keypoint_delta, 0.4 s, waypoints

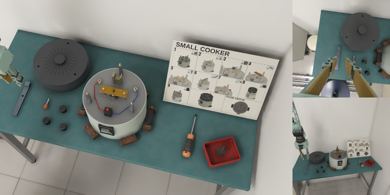R -535 1223 675, 4 99 11, 97 -1 -26, 38. Base. Camera 2141, 0 90 44, 100 0 0

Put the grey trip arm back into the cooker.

R485614519489501474490502477 B500500500
